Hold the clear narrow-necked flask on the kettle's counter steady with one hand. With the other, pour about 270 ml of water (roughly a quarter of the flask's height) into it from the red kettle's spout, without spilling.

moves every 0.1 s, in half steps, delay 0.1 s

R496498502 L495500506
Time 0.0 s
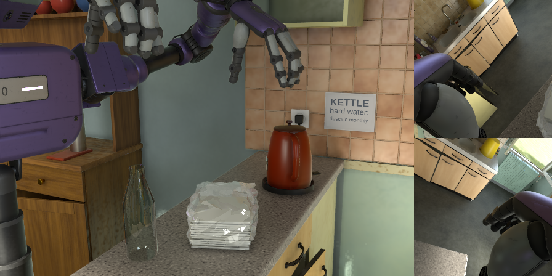C513 R456496470500600500572500430168t526482716i537682718m507683719r478684713l451681680e333455428 L537526592500600500428500570168t526519716i537317718m507317719r478316713l451319680e482503725

L499502510500494500500
L504508517500488500500
L507514523500478500500
L509520531500470500500
L510524535500466500500
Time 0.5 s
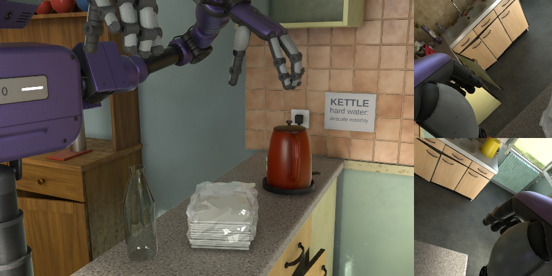C513 R456496470500600500572500431168t526482716i537682718m507683719r478684713l451681680e333455428 L539529594500600500420500560168t526519716i537317718m507317719r478316713l451319680e482504726

L512524538502464500500
L514524540504464500500
L512524540504466500500
L512526538502466500500
L514524538502464500500
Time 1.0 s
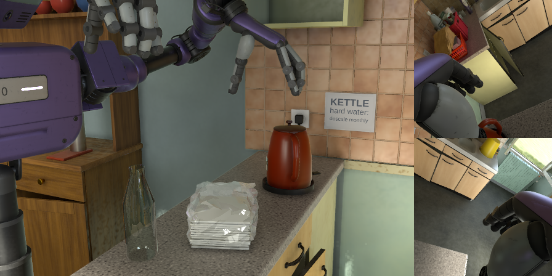C513 R456496470500600500572500430168t526482716i537682718m507683719r478684713l451681680e333455428 L543535602500600499404500529168t526519716i537317718m507317719r478316713l451319680e480503728

L514524538504464500500
L512524536504466500500
L512524534502466498500
L514524536502466498500
L514524536502466500500
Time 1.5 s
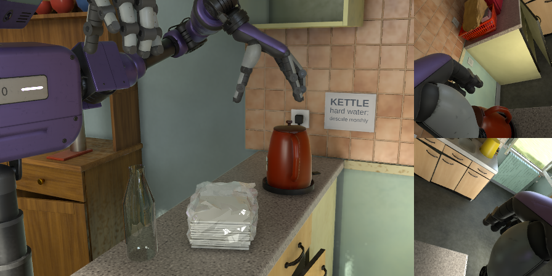C513 R456496470500600500572500430168t526482716i537682718m507683719r478684713l451681680e333455428 L548543610500600499400500494168t526519716i537317718m507317719r478316713l451319680e476494727

L512522534502466500500
L512522534502464498500
L514522534502464498500
L514522534502466500500
L514522534502466500500
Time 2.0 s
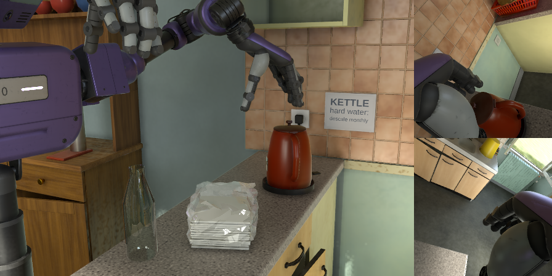C513 R456496470500600500572500430168t526482716i537682718m507683719r478684713l451681680e333455428 L552549618500600500408500460168t526519716i537317718m507317719r478316713l451319680e476484723

L511520529502470500500
L509516525500474500500
L506512521500480500500
L504508519502486498500
L503502512502492498500
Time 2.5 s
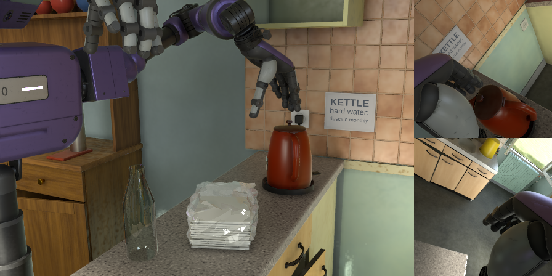C513 R456496470500600500572500430168t526482716i537682718m507683719r478684713l451681680e333455428 L556555624500600499422499437168t526519716i537317718m507317719r478316713l451319680e478479718

hold
L497496506
hold
hold
hold
hold
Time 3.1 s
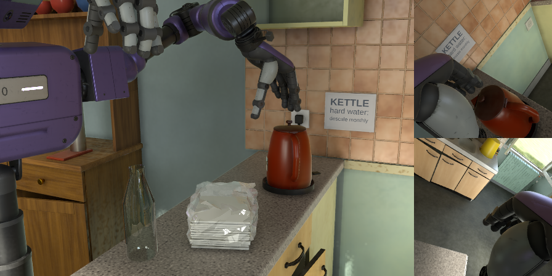C513 R456496470500600500572500430168t526482716i537682718m507683719r478684713l451681680e333455428 L556555624500600500423500436168t526519716i537317718m507317719r478316713l451319680e478478717

L495496507
L495496509
L495496507
hold
hold
L514504520t500499500i500501500m500502500r500502500l500501501
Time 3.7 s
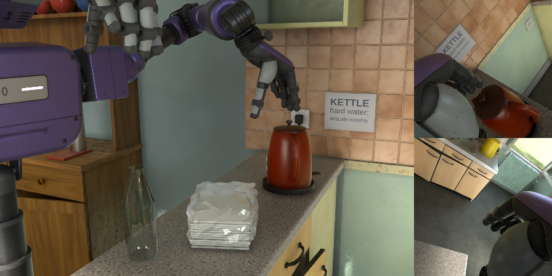C513 R456496470500600500572500430168t526482716i537682718m507683719r478684713l451681680e333455428 L556555625500600500423500436168t526519716i537317718m507317719r478316713l451319680e478478718

L532510536t500496501i500505501m500505500r500505500l500503502
L548526552t500495501i500505501m500505500r500505500
L558540559t500494502m500501500l500503502
L552558556t500498501m500502500
L539568545r500501500e524518487
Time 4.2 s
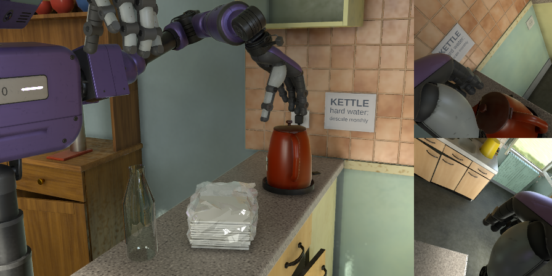C513 R456496470500600500572500431168t526482716i537682718m507683719r478684713l451681680e333455428 L566561633499600499423499436165t526514717i537323719m507321719r478321713l451323682e478486722

L521562531
L504548517505498494500
L495524507
hold
L496496504
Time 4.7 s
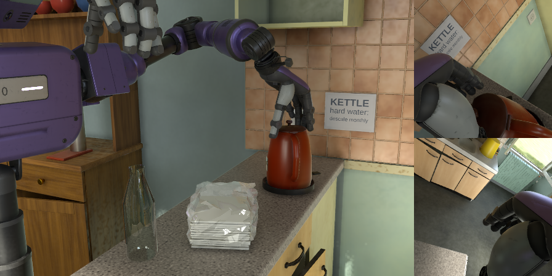C513 R456496470500600500572500430168t526482716i537682718m507683719r478684713l451681680e333455428 L572576639499600500423499436163t527513718i537323719m507323719r478322713l451324682e479490724

hold
hold
hold
L498498504
hold
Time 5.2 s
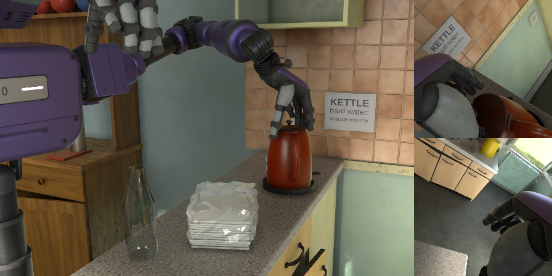C513 R456496470500600500572500430168t526482716i537682718m507683719r478684713l451681680e333455428 L572576639500600501423500436163t527513718i537323719m507323719r478322713l451324682e479490723

L498498504
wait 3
R498504502 L496502504e530528481
R500518502e523546489 L496516504e536564486
R500536502e530568485 L497536506e540598488
R502548502e528576485 L497548506e542618489
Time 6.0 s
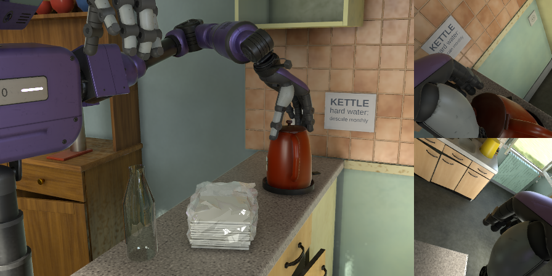C513 R456497470500600500572500430168t526481716i537682718m507683719r478684713l451681680e334457427 L572578639500600500423500436163t527513718i537323719m507323719r478322713l451324682e480495724

R500548502e526572487 L497544506e542622485
R496534504e523564491 L495532506e542618483
R494516503e521550494 L493516505e542608481
R496502504e517530496 Le542590481
hold
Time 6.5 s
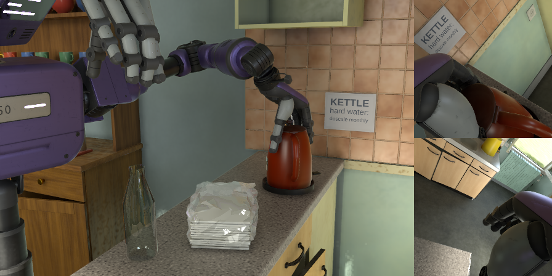C513 R456509470500600500572500430168t526481716i537682718m507683719r478684713l451681680e337472425 L572589639500600500424500435163t527513718i537323719m507323719r478322713l451324682e482516726

hold
hold
hold
L500500500t500495500i500507500m500507500r500507500l500502501e534552482
L500500498500504498500t500490500i500512500m500512500r500512500l500506503e535544478
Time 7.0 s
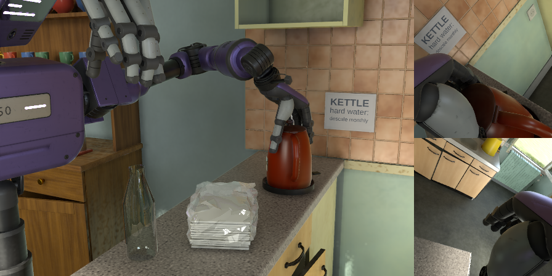C513 R456509470500600500572500430168t526482716i537682718m507683719r478684713l451681680e338472425 L572589639500600500424500435163t527513718i537323719m507323719r478322713l451324682e483517725

Lt500490500i500511500m500512500r500512500e533544480
L498500502t500491499i500511500m500512500r500512500l501506503
Lt499490500i500511500m500512500r500512500l501506503
Lt500503500i500511500m500504500r500512500l500507503
L496496504t500494501i500499500m500501500r500502500l500508503
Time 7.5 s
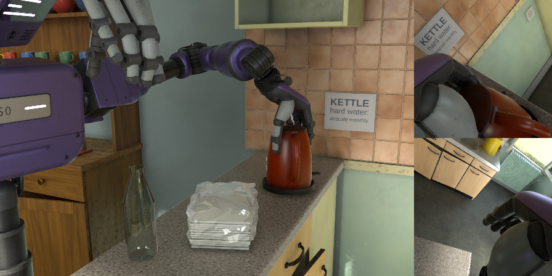C513 R456508470500600500572500430168t526481716i537682718m507683719r478684713l451681680e338472425 L573589639500600501423501436135t526501717i537340720m507339719r478341713l452332687e483517725

Lt500484502i500502501m500502500
Lt501473502i500506501m500504500
Lt501475501i499510501m500506500
L497498506500500500500
Lm500508500
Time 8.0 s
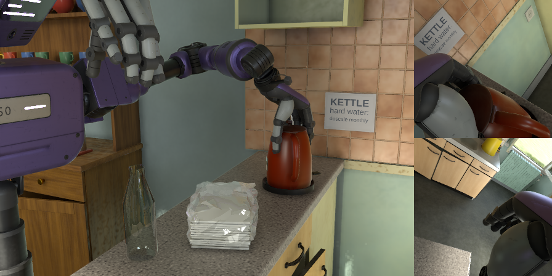C513 R456508470500600500572500430168t526481716i537682718m507683719r478684713l451681680e338472425 L573589638500600500423500436133t527499718i537340720m507338719r478344713l452340690e483517725

hold
hold
L497490506e528530481
L498484504500502500500e524516483
L498484502498508500500e514500487
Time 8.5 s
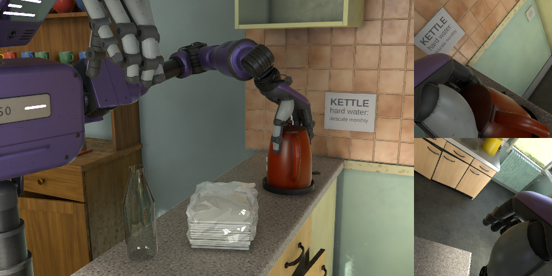C513 R456508470500600500572500430168t526481716i537682718m507683719r478684713l451681680e338472425 L573589639500600501423501436133t527498718i537339720m507338720r478344713l452340690e483516725

L496484502498518500500
L494484501498526498500
L494486501498532498500t499480501i500512501
L496486502498536498500
L496488500498536498500
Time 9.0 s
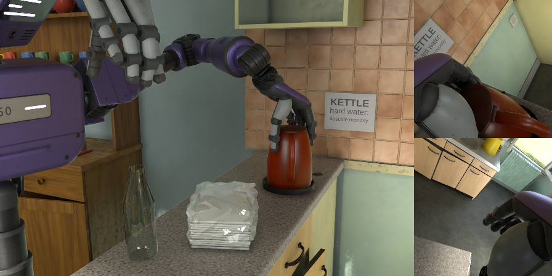C513 R456508470500600500572500431168t526481716i537682718m507683719r478684713l451681680e338472425 L573588638500600500412500452133t527498718i537339720m506338720r478344713l452340690e475506728

L494488501498536498500
L494486501500536498500
L496486502500534498500
L496488502498534500500
L494488503498534500500
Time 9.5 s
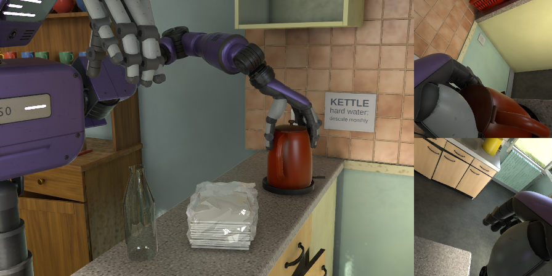C513 R456508470500600500572500431168t526481716i537682718m507683719r478684713l451681680e338472425 L572588638500600501401500486133t527498718i537340720m507338720r478344713l452340690e462500734

L494488503498534498500
L496488504498534498500
L496488504498534500500
L496488504498534500500t498479500m501509499
L496488504498534498500
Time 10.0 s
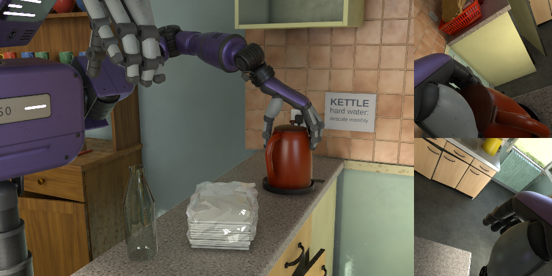C513 R456508470500600500572500431168t526481716i537682718m507683719r478684713l451681680e338472425 L571588638499600500402499521133t527498718i537340720m506338720r478344713l452340690e454499739

L496488504498534498500
L496488504500534500500
L498488504500534500500
L498488504500534500500
L496488504500532500500
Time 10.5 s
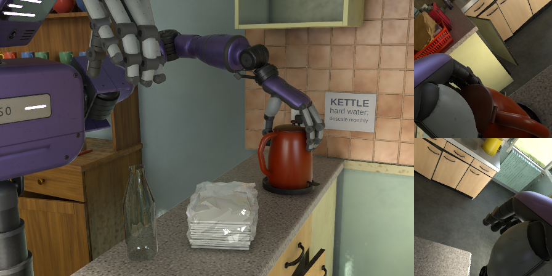C513 R457508470500600500572500431168t526481716i537682718m507683719r478684713l451681680e338472425 L570588638500600500416500554133t526498718i537340720m507338719r478344713l452340690e451504742

L496490504498534500500
L497490506500534500500
L497490506500534500500
L498490502500534502500
R496498502 L498490502500534502500
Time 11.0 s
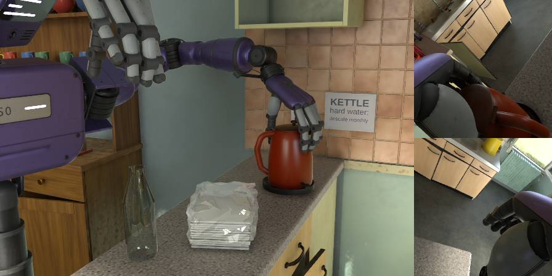C513 R456508470500600500572500431168t526481716i537682718m507683719r478684713l451681680e338472425 L570588639501600500439501579133t526498718i537340720m507338719r478344713l452340690e454513744

L498490504502534502500
L497488506502534500500
L498490504502534500500t500479501i498511500
L498490504502534502500
L498490504502536502500
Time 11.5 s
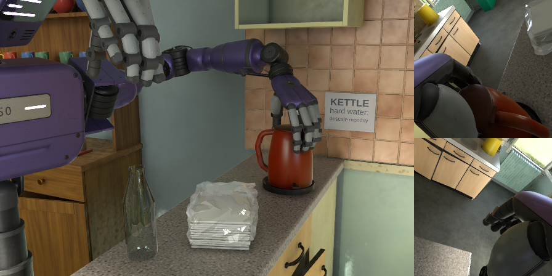C513 R456508470500600500572500430168t526481716i537682718m507683719r478684713l451681680e337472425 L569588640501600499470501595132t526498718i537340720m507338719r478344713l452340690e462521742

L498490502502536502500
L498490502502534502500
L498490504502532500500
L498490504502528500500
L498490502502520500500
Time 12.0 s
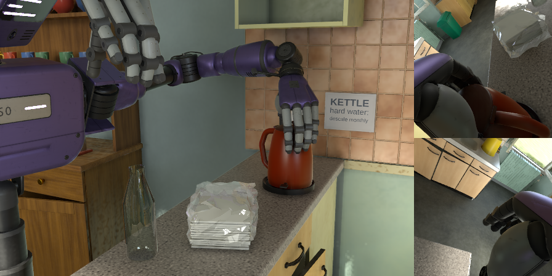C513 R456508470500600500572500430168t526481716i537682718m507683719r478684713l451681680e337472425 L569588640500600499503501600132t527498718i537340720m507338719r478344713l452340690e472528736

L498498500
L496504500504502502500
hold
hold
Lt497479501m502509500
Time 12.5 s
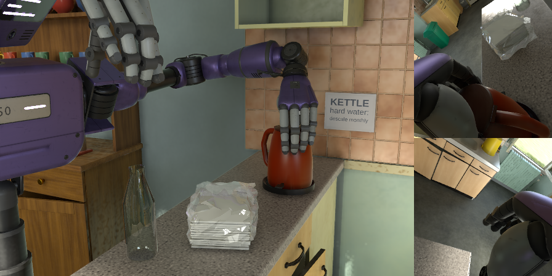C513 R456508470500600500572500430168t526481716i537682718m507683719r478684713l451681680e338472425 L569589640500600500513500599132t528498718i537340720m507338719r478344713l452340690e477530733

hold
L498500502500500500500
hold
hold
hold
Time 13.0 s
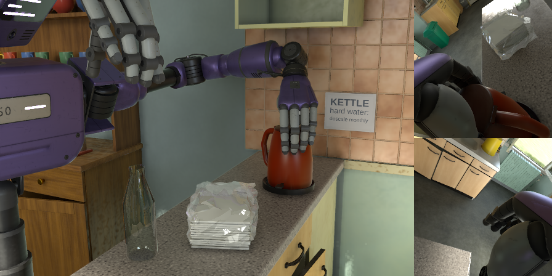C513 R456508470500600500572500430168t526481716i537682718m507683719r478684713l451681680e338472425 L569589640500600500513500599133t527498718i537340720m508338719r478344713l452340690e476530733

Lt498482501i499510501m501507500
Lt499493501i499504501m500503500
L498500502t500501500i500499500m500499500
Lt500502500i500498500m500498500r500498500l500499500
Lt500503500i500497500m500497500r500496500l500497499
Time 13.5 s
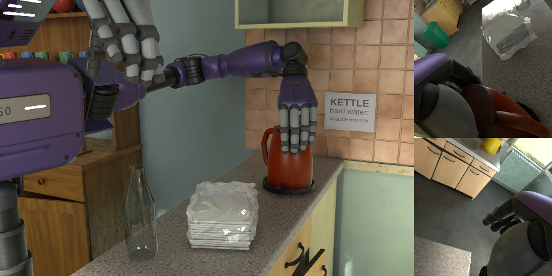C513 R456508470500600500572500430168t526481716i537682718m507683719r478684713l451681680e338472425 L569588640500600500513500599135t527499718i537339720m507337719r478344713l452340690e476530733

Lt500503500i500496500m500496500r500495500l500496498
Lt500509500i500490500m500491500r500484500l500488495
Lt500516498i499488500m500483500r500477500l500482492
Li499490500l499485493
Lt500508499r500491500l499490495
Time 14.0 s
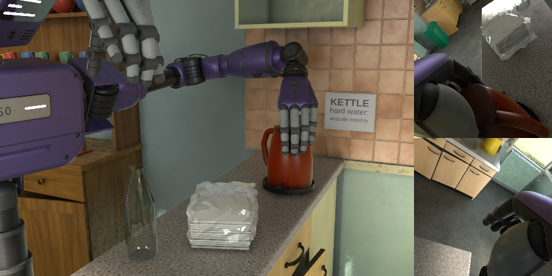C513 R456508470500600500572500430168t526481716i537682718m507683719r478684713l451681680e338472425 L569589640499600500513500599159t527511717i537326720m507325719r478325713l452329685e477530733

Li500495499
Li500496499
Li500496499
hold
Lt499500500
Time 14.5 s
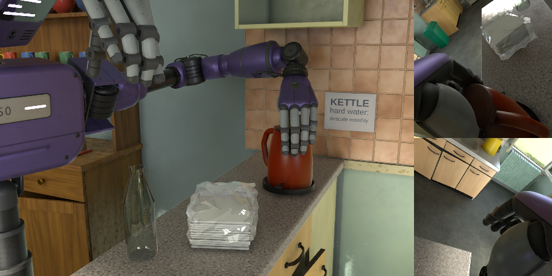C513 R456508470500600500572500430168t526481716i537682718m507683719r478684713l451681680e338472425 L569589640499600500513500599168t527519716i537318718m507317719r478316713l451320680e477530733

hold
hold
hold
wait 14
Le524504481
hold
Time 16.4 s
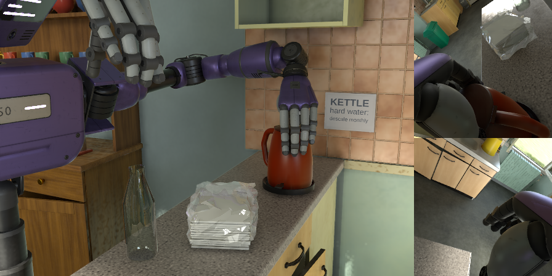C513 R456508470500600500572500430168t526481716i537682718m507683719r478684713l451681680e338472425 L569589640499600500513500599168t526519716i537320719m507317719r478316713l451320680e477530733

hold
Le522504482
Rt500505501i500495501m500495500r500495500l500497502 L502498502498498500500t500495501i500504500m500505500r500505500l500503502
Rt500511501i500488501m500488500r500488500l500491505 L514494502498492500500t500488501i500511500m500512500r500512500l500508504
Rt500512501i500486501m500488500r500488500 L530490501496482498500t500487501m500512500r500511500l500508504
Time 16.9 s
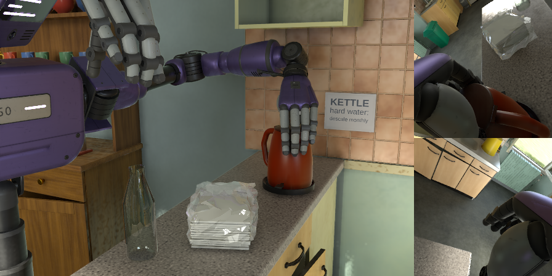C513 R456508470500600500572500430168t526483717i537681719m507682719r478682713l451680680e338472425 L569589640499600500512500599168t526517716i536323720m507319719r478317713l451320680e476526733

Rt500513500i500489500m500488500r500488500l501493504 L544488499496474498500t500487500i500505498m500512500r500511500l500510505
Rt500503500i500500499m500499500r500494500l501495502 L555484498494468497500t500487500i500508499m500512500r500511500l500511505
Rt500510501i500496500m500497500r500494500l501494503 L559480499492464497500t500487500i500512500m500512500r500511500l500511504
Rt500505500m500496500 L558480501493464495500t499500500i500512500m500512500r500511500l500511503
Rt500504500i500494500r500496500l499499500 L556482502493464493500t500504500i500512500m500512500r500511500l499512501
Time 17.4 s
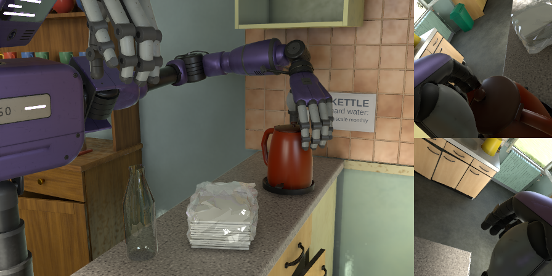C513 R456508470500600500572500430143t526499718i537667719m507669719r478666713l452665688e338472425 L583585639499600496486504599129t526496717i536340719m507340719r478337713l452342691e477527732

Rm500495500 L554480504491464493500i500512500m500512500r500512500
Rt500509500i500496500 L551480508489466493500i500512500m500512500r500512500l499504498
Rt500521501i500491501m500495500 L549480512489466493500i501512500m500512500r500512500l500507499
Rt500498500i500501500m500499500 L547482513489464491500i501512500m500512500r500512500l500510499
L545482513489466491500i500512500m500512500r500512500l500511500
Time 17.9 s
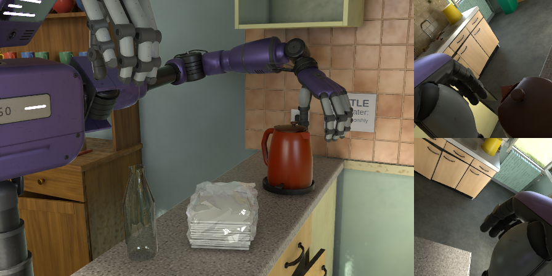C513 R456508470500600500572500430120t527513718i537657720m507661719r478662713l451664688e338472425 L598580640503599489454511588114t526500717i537360719m507360719r478357713l452357691e476525733

L542482517487466490500i500512500m500512500r500512500l500511500
L540484521487466492500t500498500i500506500m499506500l500504500
L536486522487466492500t500489501i500501500m500499500r500506500l500503500
L532486524485468490500t500494500i500504500m500504500r500504500l500503500
L527486527483468490500t500489500i500505500r500505500l500504500
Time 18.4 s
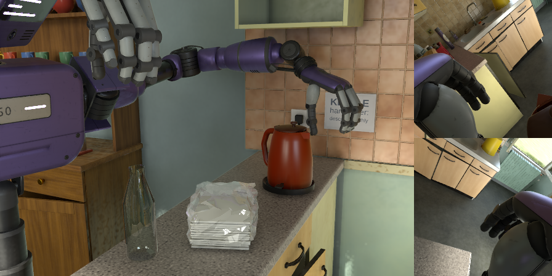C513 R456508470500600500572500430131t526503718i537661719m507661719r478662713l451664688e338472425 L612576644512597481428522566096t526496718i537374719m507373719r478373713l452370691e471520736

R496502504 L522486533483468490500t500487500
R494514503504496496500 L518488536483470490500t500484500
R488530503507494493500 L512490538483470490500t500484500
R482548500513492491500 L506492539481470492500t500484500
R479558504517488490500 L500492538481474492500t500485500
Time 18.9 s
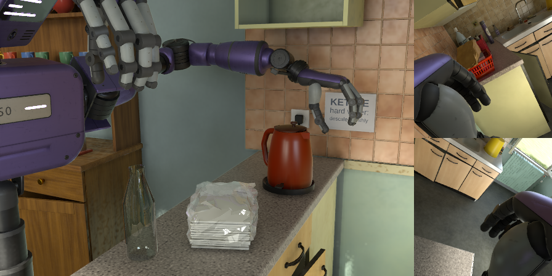C513 R456512470502600502574500432131t526503718i537661719m507661719r478662713l451664688e336475421 L619574652526592471414536537070t526475718i537379719m507378719r478378713l452374691e460511740

R481554504515488490500 L494496538483478492500t500495500i500502500m500501500
R483544504513492491500 L490498535485482494500t500490498i500506499m500503499
R485540504513494493500 L490498535487484494500t500495500i500499500m500501500
R485544504513492495500 L486500537486484496500t500492499i500501500m500501500
R486548502513492495500 L478504534484486496500t499500501i500496501m500499501
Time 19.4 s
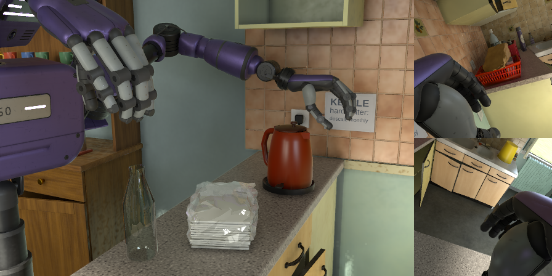C513 R452526472512598514580499440131t526503718i537661719m507661719r478662713l451664688e327490406 L620572661541583461412547510050t527457717i537382719m507380719r478378713l452374691e451494738

R485550504515492494500 L476504537482486496500i500498500m500499500
R483556508515490492500 L466506549478484496500i500498500
R481562508515488490500 L456510553474482495500t500501500
R481566508517490490500 L446516552471484493500
R481566506517490490500 L438520547470486495500e488516517
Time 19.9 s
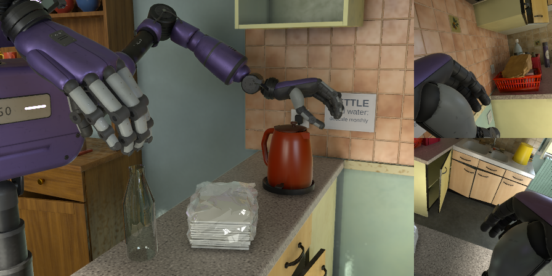C513 R449541474517595527585499448131t526503718i537661719m507661719r478662713l451664688e317508395 L612573671553570452417553485053t526458718i537379719m507379719r478378713l452374691e445478732

R483566510517490490500 L433524545468488496500e486522521
R483566510515492490500 L427524540468492498500
R483568508515492490500 L422528531468494498500
R485568512515492490500e454586481 L419530525466496498500
R485568512515494492500e459580487 L414532516464498500500
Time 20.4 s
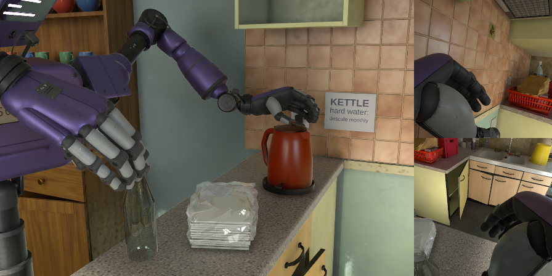C513 R445560477524587543590496456131t526503718i537661719m507661719r478662713l451664688e304531386 L593577682565548442425551458053t526458718i537379719m507379719r478378713l452374691e434484740

R486566513513494491500 L412532510464498502500
R486566515513494491500 L411530504466500502500
R486570515513496493500 L410532494465502504500
R490568519511496493500 L411534486463504506500
R492566521511498493500 L412534480463504506500
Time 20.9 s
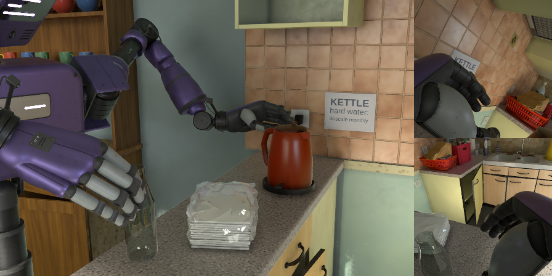C513 R442576481527580554592494462131t526503718i537661719m507661719r478662713l451664688e293551384 L571582684570527433429537440053t526458718i537379719m507379719r478378713l452374691e422493748

R491564525509500493500 L414534474465504506500
R493560525507502495500 L419532469467506508500
R495552526504504496500e499550508 L431528466471508509500
R499540524504504498500 L447522472477508507500
R500528520 L461518475483508506500
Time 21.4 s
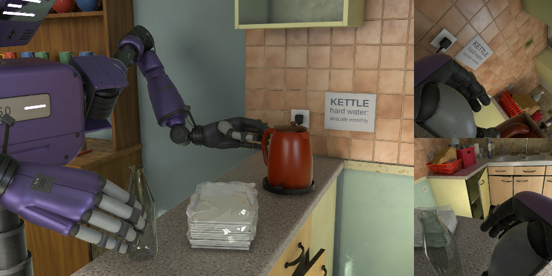C513 R440595488532573561592490462131t526503718i537661719m507661719r478662713l451664688e288568386 L546589676570504428428509431053t526458718i537379719m507379719r478378713l452374691e417500751

R498518514500502500500 L474512483489506505500
R499506508 L487506492
R497500506 L496504498
hold
L500502502500504500500
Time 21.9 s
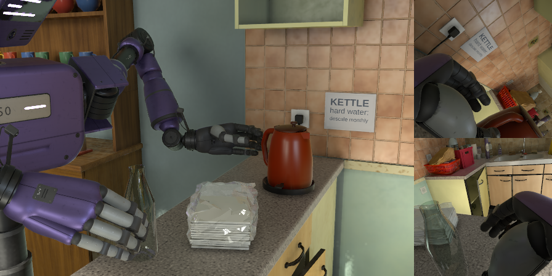C513 R441599491534572561591490461131t526503718i537661719m507661719r478662713l451664688e289573387 L539592672568500427427501432053t526458718i537379719m507379719r478378713l452374691e417502752

hold
hold
hold
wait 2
R498498504
hold
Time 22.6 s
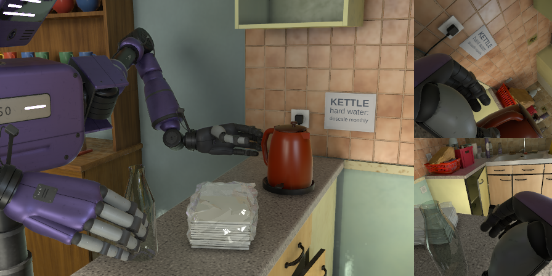C513 R441599491534572561591490461131t526503718i537661719m507661719r478662713l451664688e289573387 L539592672567500425425501433053t526458718i537379719m507379719r478378713l452374691e417502752

hold
R505510531500510500500i500498500m500498500r500498500l500494502 L516498486t500498500i500502500m500501500r500502500l500502500
R513522560500518500500t500509500i500490500m500490500r500490500l500480503 L533498472t500494500i500505500m500504500r500505500l500505500
R524528571500518500500t500511500i500488500m500488500r500488500l501479503 L544500465r500505500l500505500
R530526570500510502500t500510500i500488500m500488500r500488500l500485501 L542498467500502500500t500495500i500505500m500504500r500505500l500505500e548534501
R533526566498504502500t500510500i500488500m500488500r500488500l500487500 L536494466t500496500i500505500m500504500r500505500l500505500
